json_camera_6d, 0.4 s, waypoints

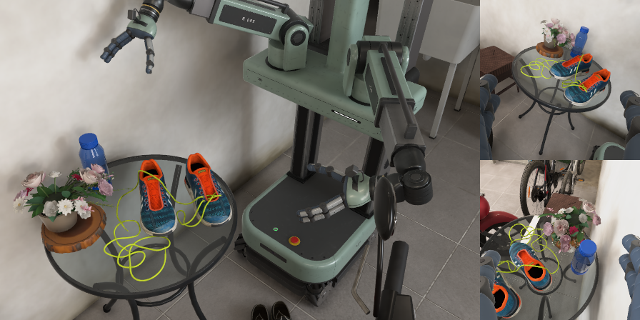R -329 -285 1356, -35 92 -17, -91 -30 27, 126, tips 0 -75 146, 12 74 147, -12 74 147. L 166 74 1117, -91 6 42, 23 -75 62, 126, tips 0 75 145, 12 -74 147, -12 -74 147. Camera 1758, 1 -77 -64
{"right": {"position": [-0.329, -0.285, 1.356], "rotation": [-0.202, -0.251, -0.947, -0.914, -0.300, 0.274], "gripper": 0.126, "thumb": [0.000, -0.075, 0.146], "index": [0.012, 0.074, 0.147], "middle": [-0.012, 0.074, 0.147]}, "left": {"position": [0.166, 0.074, 1.117], "rotation": [-0.351, -0.656, -0.668, 0.234, -0.753, 0.616], "gripper": 0.126, "thumb": [0.000, 0.075, 0.145], "index": [0.012, -0.074, 0.147], "middle": [-0.012, -0.074, 0.147]}}

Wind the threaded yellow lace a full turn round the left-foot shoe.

{"right": {"position": [-0.330, -0.210, 1.420], "rotation": [-0.203, -0.250, -0.947, -0.914, -0.299, 0.275], "gripper": 0.126, "thumb": [0.000, -0.075, 0.146], "index": [0.012, 0.074, 0.147], "middle": [-0.012, 0.074, 0.147]}, "left": {"position": [0.165, 0.151, 1.181], "rotation": [-0.353, -0.655, -0.668, 0.234, -0.753, 0.615], "gripper": 0.126, "thumb": [0.000, 0.075, 0.145], "index": [0.012, -0.074, 0.147], "middle": [-0.012, -0.074, 0.147]}}
